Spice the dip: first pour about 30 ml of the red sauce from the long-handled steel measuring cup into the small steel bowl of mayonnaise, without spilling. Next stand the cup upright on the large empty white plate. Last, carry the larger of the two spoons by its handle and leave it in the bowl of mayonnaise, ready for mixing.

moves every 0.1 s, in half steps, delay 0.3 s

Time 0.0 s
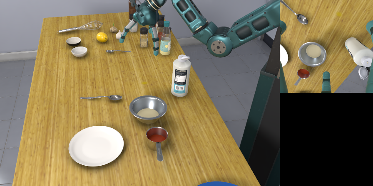C538 R504647523488598514599510513148t500416653i573542653m427542653e574634494

hold
R503508486499498501500t500506500i495497500m505497500
R506522465498496504500t500512500i490494500m510494500
R509536442500494506500t500511500i490494500m510494500
R514548424498490507500t500509500i491495500m509495500
R516554414497490508500t500506500i491495500m509495500
R517554413495490510500t500505500i491495500m509495500
R517554413494490508500t500505500i491495500m509495500
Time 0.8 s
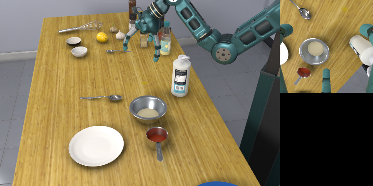C538 R506655512484598512597514517125t500429653i561535653m439535653e580641487

R519554414495488507500t500507500i497498500m503498500
R520554413497488508500t500508500i497498500m503498500
R520552413495490510500t500499500i496498500m504498500
R522552414494490508500t500506500i485491499m515491499
R523550413494488508500t500501500i499500500m501500500
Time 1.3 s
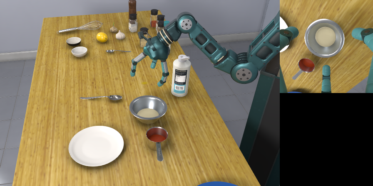C538 R511669488475597507594523527103t500439653i551530653m449530653e596652474

R523550413495488510500t500505500i498499500m502499500
R524552415495488510500t500501500i507504500m493504500
R526552416494488508500
R524550417494488508500
R521542431495490507500
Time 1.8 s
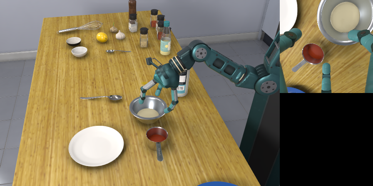C538 R517683464466594500588531535092t500443653i546526653m454526653e614657467

R516532452497492506500
R510518472
hold
hold
hold
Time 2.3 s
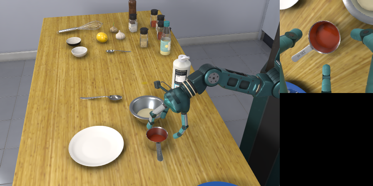C538 R522693448462592494583537541097t500443653i549529653m451529653e623658466

hold
R485518498499500501500
R472538496
R472546496
R480546496
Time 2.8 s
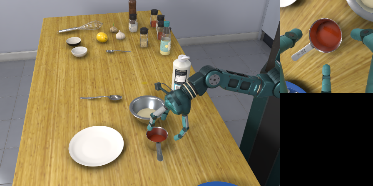C538 R521695447461592494583538541097t500443653i549529653m451529653e622658466

R490540498
R499532499
R501518501
hold
R500500500
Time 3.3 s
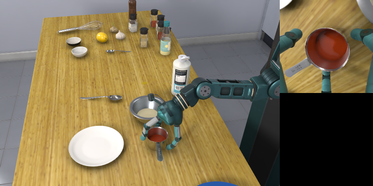C538 R516706447461592493583538540097t500443653i549529653m451529653e619658465

R500500500499500499500
hold
hold
Rt500502500i498499500m502499500
Rt500504500i496498500m504498500
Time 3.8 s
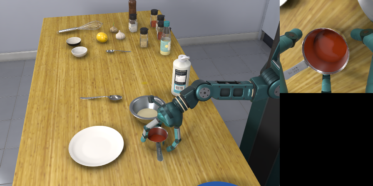C538 R516707447462592493583538540097t500443653i549529653m451529653e619658465

hold
Rt500503500i496498500m504498500
Rt500504500i496498500m504498500
Rt500504500i496498500m504498500
Rt500504500i496498500m504498500
Rt500505500i496497500m504497500
Rt500505500i496497500m504497500
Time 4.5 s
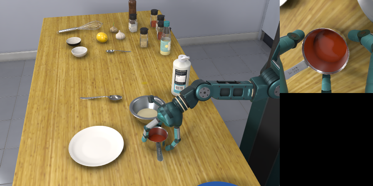C538 R516707447462592493583538540085t500449653i544525653m456525653e619658465

Rt500500499i496497500m504497500
Rt500502499m503498499
Rt500508498i491495498m509495498
Rt500514497i485491496m515491496
Rt500515498i482490496m518490496
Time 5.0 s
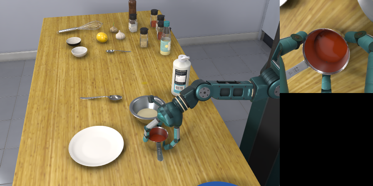C538 R516707447462592493583538540077t500452653i540523653m460523653e619658465

Rt500513498i483490496
Ri482490496
hold
Rm518490496
hold
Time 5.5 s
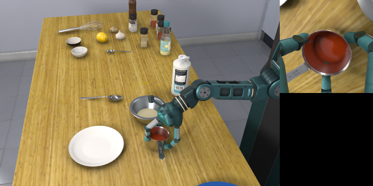C538 R516707447462592493583538540071t500458652i539522652m461522652e618658465

R499498499
R499480499503498494500
R497460500505500487500
R494444514505504487500t500508499i481490496m518491496
R490434531505506490500i481491495m518491495
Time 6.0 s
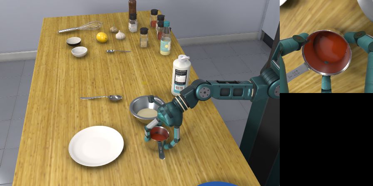C538 R516706447463593493584537541070t500459652i539522652m462522652e618658465

R485430552503510494500i481491495m518492495
R480436570500514497500i481491495m518492496
R477452584500516500500i481491495m518492496
R475472591500518500500i481491495m518492496
R478498591501518499500i481492495m519492496
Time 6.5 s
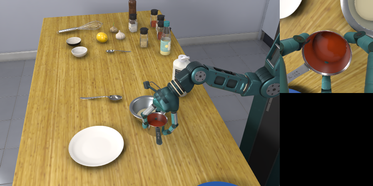C538 R514690455470595499589528537070t500458652i539522652m462522652e609656466

R478516586500518500500i480492495m519493496
R482520566497514508500i480492495m519493496
R484514542495510515500i480492495m519493495
R488504517491504522500i480492495m519493495
R489492500488500531500i480492495m519493495
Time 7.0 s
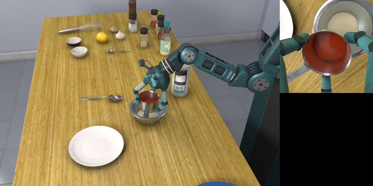C538 R507688479470595502593529522070t500458652i539522652m462522652e604655471

R489490494486500532500i480493495m519494495
R489490494486500532500i480493495m519494496
R489494494485500533500i480493495m519494496
R490494495485500533500i480493495m520494496
R492494497486500532500i480493495m520494495
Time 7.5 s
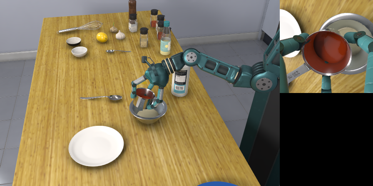C538 R503687481448585493584553515070t500458652i539522652m462522652e612657471

R493496495485500531500i480493495m520494495
R493496495488500525500i480493495m520494495
R496496498492502518500t500513497i480489495m519489495
R497498500497502511500
R500498500498500504500
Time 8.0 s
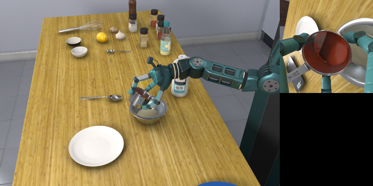C538 R500686480426565482565576505070t500459652i539522652m462522652e617658470

hold
hold
hold
hold
hold
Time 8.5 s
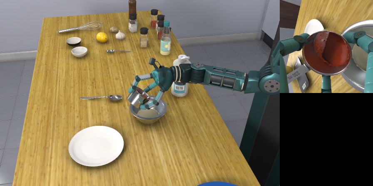C538 R499685480422559481560580503070t500459652i539522652m462522652e617658470

hold
R503500500495498510500
R503500500489498521500
R504502502489500521500
R506500503491500517500
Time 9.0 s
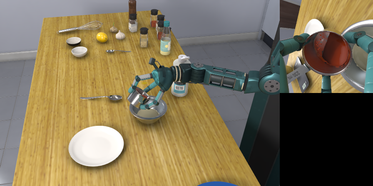C538 R499685480421558481559581503070t500459652i539522652m462522652e617658470

R504500502491500517500
R503500503491500517500
R503500503492500515500
R504502502492500515500
R504502502492500515500
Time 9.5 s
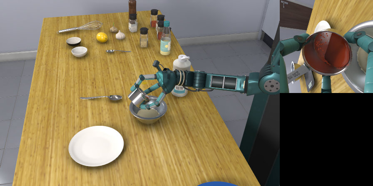C538 R500685480412541475544590495070t500459652i539522652m462522652e617658471

R504502502494500517500
R504502502494500517500
R504502502494500514500
R503502503495500510500
hold
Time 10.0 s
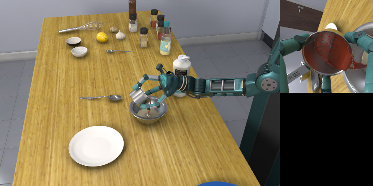C538 R501685480407526473530595489070t500459652i539522652m462522652e614657472

hold
hold
hold
hold
hold
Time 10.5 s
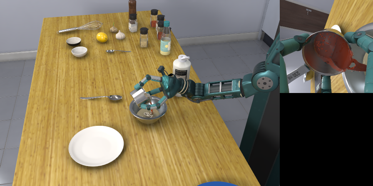C538 R501685481406519472524596486070t500459652i539522652m462522652e612657473

R499498499500500497500
R497498497505500490500
R496498496508500482500
R496494496511500476500
R494494497512500472500
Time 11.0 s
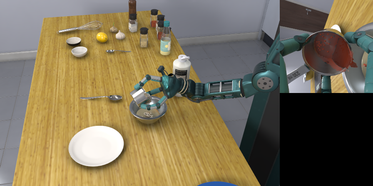C538 R501685481406521472526596486070t500459652i539522652m462522652e613657472

R494496497515500469500
R494496497514500468500
R494498497512500469500
R496498498514500471500
R500500500514500471500
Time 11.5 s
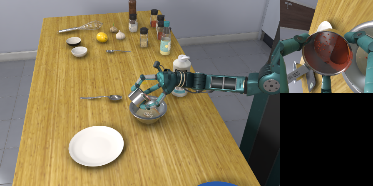C538 R500685480415547476549587498070t500459652i539522652m462522652e617658470

R504502502515500469500
R508502503514500468500
R510504505514500468500
R511506506514500468500
R511506506514500468500
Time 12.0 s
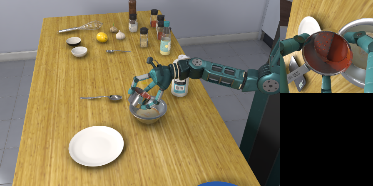C538 R500685480432572485571570509070t500459652i539522652m462522652e614657470

R511508506514500468500
R511508506515500469500
R513508505514500471500
R513508505514500471500
R510508505511502476500
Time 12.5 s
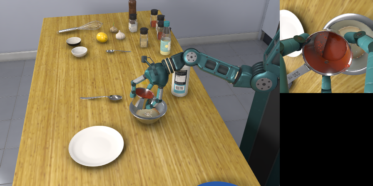C538 R503688482456590496588544516070t500459652i539522652m462522652e607656471

R507504505506502483500
R504500502503500492500
hold
hold
hold
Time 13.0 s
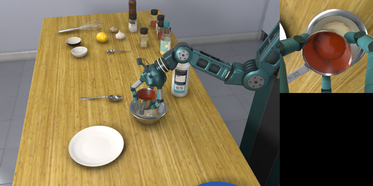C538 R506690483476597505596523519070t500459652i539522652m462522652e600654472

R483496488500496500500
R463490472500492500500
R444484457500490500500
R431480446499486499500
R422478439499484499500
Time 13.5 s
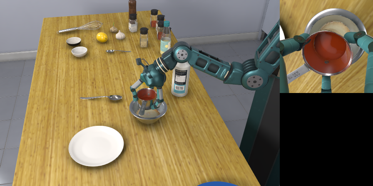C538 R504689481476597505595523521070t500459652i539522652m462522652e597653471

R420476435499484499500
R420476432499486501500
R420476432499486501500
R422478431497486500500
R425478431497486500500
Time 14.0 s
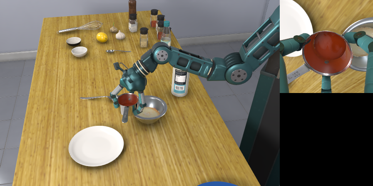C538 R484684465477597501592521533070t500459652i539522652m462522652e577642467

R433478434499488501500
R446480441499490501500
R463484458499492501500
R478488471
R491494487
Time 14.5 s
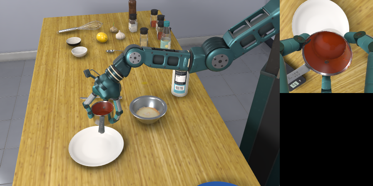C538 R465678447478598498587521544070t500459652i539522652m462522652e557621460

hold
R500498500500498500500
hold
hold
hold
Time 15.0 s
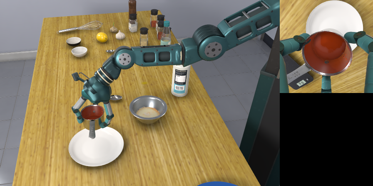C538 R460676441478597497586521547070t500459652i539522652m462522652e554615458

R501508501e500510500
R501520501e500524500
R500534500e500536500
R499546499e500542500
R499554499e499542499
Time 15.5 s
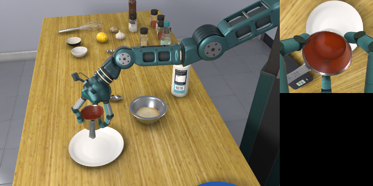C538 R461678441478597497586521547070t500459652i539522652m462522652e554617459

R500554500e499542499
R500544500e500544500
R500540500e500544500
R500542500e500544500
R500546500e500544500
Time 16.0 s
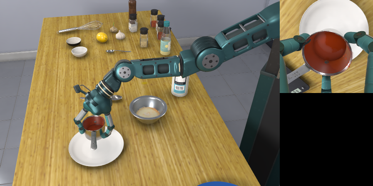C538 R460692441478597497586521547070t500459652i539522652m462522652e553629458

R500544500e501546499
R500538500e503548500
R501528499e503548500
R501514499e503530500
hold
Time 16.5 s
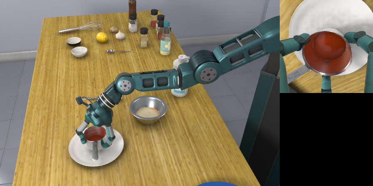C538 R460704441478597497586521547070t500459652i539522652m462522652e553642458

hold
hold
hold
Rt500508498i486492497m514492497
Rt500502500i496498500m504498500
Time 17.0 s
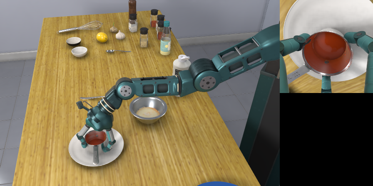C538 R460706441478597496586521547070t500460652i539522652m462522652e554645458

Rt500499500i501500500m499500500
Rt500499500i501501500m499501500
Rt500498500i501501500m499501500
Rt500498500i502501500m498501500
Rt500492500i505503500m495503500
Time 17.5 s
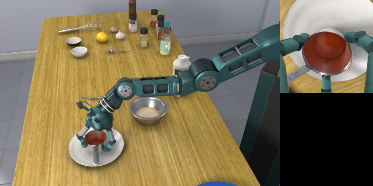C538 R460706441478597497586521547073t500458652i540523652m460523652e554645458

Rt500492500i505503500m494503500
Rt500493500i503502500m497502500
hold
R500496500
R501482501
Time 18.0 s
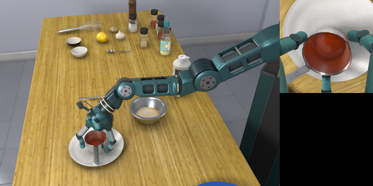C538 R460706441478597496586521547086t500450652i545526653m455526652e554645458

R504466502
R507452502
R508448500
R506456500
R504472499
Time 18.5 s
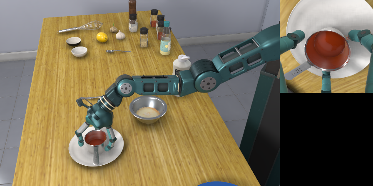C538 R461701441478597496586521547088t500448652i545526652m455526652e555648459

R501486499
R500498500
hold
hold
Rt500499501m499500500
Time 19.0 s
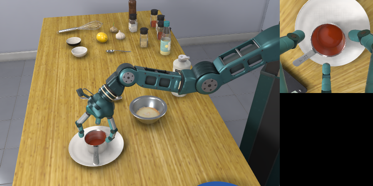C538 R462693441478597497586521547088t500448652i545526652m455526652e555648459

Rt500494502i505503501m495503501
Rt500485503i514508502m486508502
Rt500476501i520512501m478513501
Rt500478499i520512499m478513499
Rt500485498i515508498
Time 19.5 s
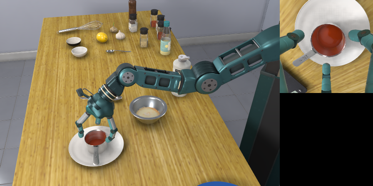C538 R462693442478597496586521547095t500444654i548528653m452528653e555648459

Rt500493498
Rt500496499m498501499
hold
hold
R501490521501500501500t500506500i497498500m503498500
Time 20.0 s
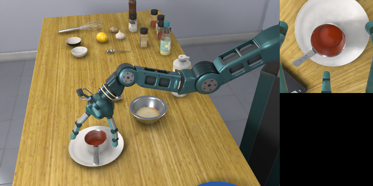C538 R462693442478597496586521547148t500417653i573542653m427542653e555648459

R501478543503500503500t500512500i492496500m508496500
R501476554503500503500t500512500i490494500m510494500
R499478558503500503500t500509500i491495500m510495500
R496480561504500504500t500506500i491495500m509495500
R495482559504500504500t500505500i491495500m510494500
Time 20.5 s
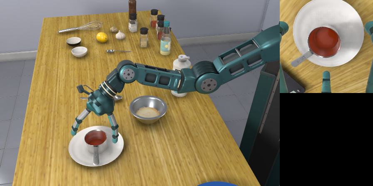C538 R462690447476597498585522547137t500425653i567539653m433539653e556649462

R496486561504500504500t500505500i491495500m510494500
R495486562504500507500t500506500i491495500m510494500
R496488561504502507500t500507500i491495500m510494500
R496488561505502506500t500508500i491495500m510494500
R498488562505500506500t500508500i490494500m510494498
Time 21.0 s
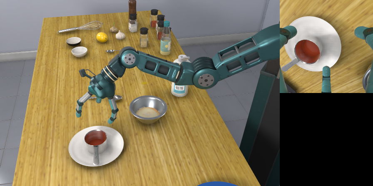C538 R461685464472596501584524548107t500435653i553531653m448530653e556650470

R499488561505500506500t500508499i490494496m510494492
R500488562504502504500t500508499i490494491m510494488
R500490562504502504500t500509500i490494487m511494487
R500490562505500506500t500512494i490494488m510494491
R499492561507500507500t500512490i490494492m509495495
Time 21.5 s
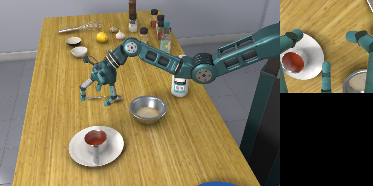C538 R460682481466594505583527549074t500447652i538522651m465520648e557650478

R500492562505502506500t500511487i491495497m508495499
R500494562505502506500t500512490i494497499m505497500
R500494562507502507500t500509494i495497500m504497500
R502494561505502506500t500507498i495497500m503498500
R504494554505502506500t500505500
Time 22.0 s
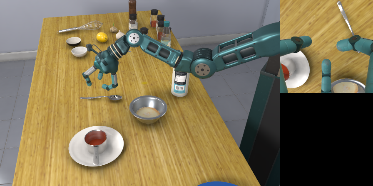C538 R459679499461592510582529549040t500466640i522513637m479512637e558649486

R503494541504502504500t500504500
R502498523t500506500
Rt500503498i498499498m502499498
Rt500504498i495497497m505497497
Rt500500499i499500500m501499500
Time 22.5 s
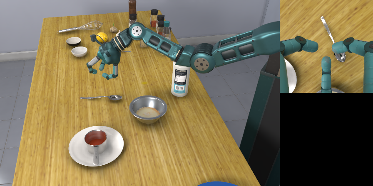C538 R460678513457589515581531549025t500476637i517510637m483510637e559648491

Rt500502500i498499499m502499499
R500508500t500500501i503502501m497501501e500508500
R500522500m498501501e500524500
R500538500t500500501e500540500
R500548500e501546499
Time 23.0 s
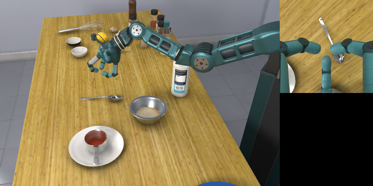C538 R460678513457589515582531549018t500480636i514508635m486508635e559648491

R500556500e503548497
R500552500e501546499
R501546499e501544499
R501540499e501542499
R500538500e500540500
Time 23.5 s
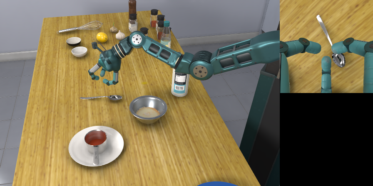C538 R460691513457589515582531549022t500481637i517510636m484509636e559660491

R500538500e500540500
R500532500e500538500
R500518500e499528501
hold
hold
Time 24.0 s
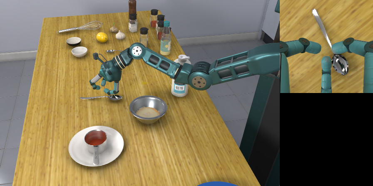C538 R460702513457589515582531549022t500481637i517510636m484509636e559671491

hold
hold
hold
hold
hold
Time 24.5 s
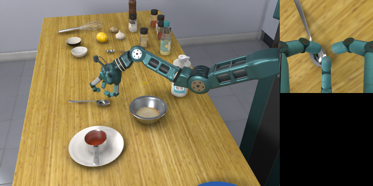C538 R460703513457589515582531549022t500481637i517510636m484509636e559673491

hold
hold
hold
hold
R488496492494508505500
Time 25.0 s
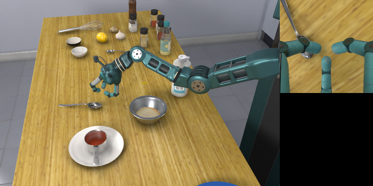C538 R460703513457589515582531549022t500481637i517510636m484509636e559673491

R472492485485516511500
R463492480480522513500
R458490479477524513500
R457490477478524515500
R457490477477526516500
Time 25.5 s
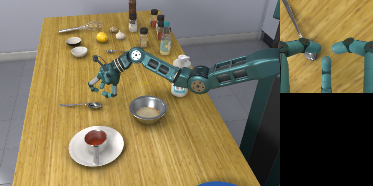C538 R455702511454588512583538540022t500481637i517510636m484509636e558672490

R458490476477526516500
R460492477478524515500
R465494480483520513500
R475494488487514509500
R488496492494508505500
